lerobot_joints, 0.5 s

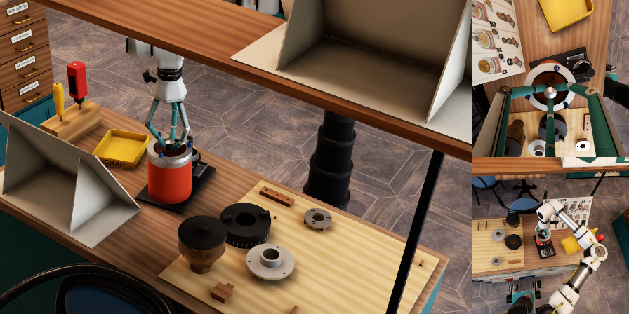R joints 86 54 -81 91 -93 95 72, 541 -256 1014, -1 0 -100, -82 57 1, 19, tips 0 -16 198, 14 8 198, -14 8 199. Torso joints 406. Base. Camera 1653 625 1991, -70 -42 -58, -55 83 6
{"j1.pos": 85.9, "j2.pos": 53.6, "j3.pos": -80.9, "j4.pos": 91.3, "j5.pos": -92.9, "j6.pos": 95.4, "j7.pos": 71.8, "grip.pos": 11, "thumb_x.pos": 0.0, "thumb_y.pos": -15.7, "thumb_z.pos": 198.3, "index_x.pos": 13.5, "index_y.pos": 8.4, "index_z.pos": 198.4, "middle_x.pos": -14.1, "middle_y.pos": 8.1, "middle_z.pos": 198.9, "t1.pos": 405.6, "forward.pos": 0.0, "left.pos": 0.0, "turn_left.pos": 0.0}

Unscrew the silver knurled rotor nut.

{"j1.pos": 86.0, "j2.pos": 53.7, "j3.pos": -80.9, "j4.pos": 91.7, "j5.pos": -93.1, "j6.pos": 95.4, "j7.pos": -1.2, "grip.pos": 2, "thumb_x.pos": 0.0, "thumb_y.pos": 2.4, "thumb_z.pos": 192.3, "index_x.pos": -7.5, "index_y.pos": -5.7, "index_z.pos": 189.4, "middle_x.pos": 10.7, "middle_y.pos": -4.9, "middle_z.pos": 187.9, "t1.pos": 406.1, "forward.pos": 0.0, "left.pos": 0.1, "turn_left.pos": 0.0}
